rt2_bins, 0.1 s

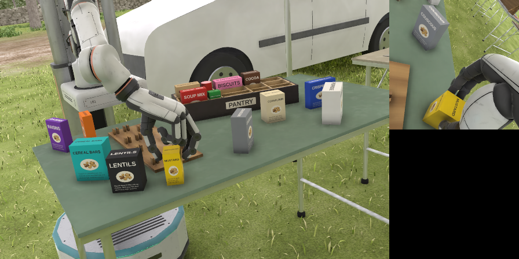R 812 -28 81, 0 0 -100, 48 88 0, 50, tips 22 31 176, 33 103 178, 9 103 178, -14 57 94, -30 55 84. Base. Camera 1697 -414 491, -83 43 -34, 50 86 -12

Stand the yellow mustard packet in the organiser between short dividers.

0 128 128 128 128 128 128 160 128 128 128 128 128 128 128 127 128 128 128 128 128 128 128 128 128 128
